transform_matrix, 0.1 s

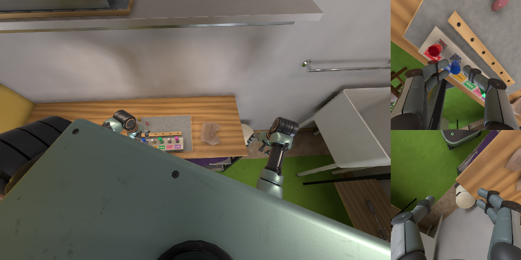R 453 -206 163, 0 0 -100, 32 95 0, 80, tips 0 -49 146, 12 48 146, -12 48 146. L 272 428 105, 0 0 -100, 91 -41 0, 27, tips 0 22 146, 12 -21 146, -12 -21 147. Base. Head 22 64. Camera 108 24 865, 40 16 -90, 37 -93 0
right matrix: -0.948 0.318 0.000 0.453 0.318 0.948 0.003 -0.206 0.001 0.003 -1.000 0.163; gripper: 0.080; thumb: 0.000 -0.049 0.146; index: 0.012 0.048 0.146; middle: -0.012 0.048 0.146
left matrix: 0.415 0.910 0.002 0.272 0.910 -0.415 -0.004 0.428 -0.003 0.003 -1.000 0.105; gripper: 0.027; thumb: 0.000 0.022 0.146; index: 0.012 -0.021 0.146; middle: -0.012 -0.021 0.147
base: 0.000 0.000 0.000
head: 0.382 1.124

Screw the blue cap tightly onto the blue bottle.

right matrix: -0.948 0.318 0.000 0.453 0.318 0.948 0.004 -0.206 0.001 0.004 -1.000 0.163; middle: -0.012 0.049 0.146
left matrix: 0.413 0.911 0.001 0.272 0.911 -0.413 -0.005 0.429 -0.004 0.003 -1.000 0.105; gripper: 0.026; thumb: 0.000 0.021 0.146; middle: -0.012 -0.020 0.147
base: 0.000 0.000 -0.001
head: 0.381 1.124
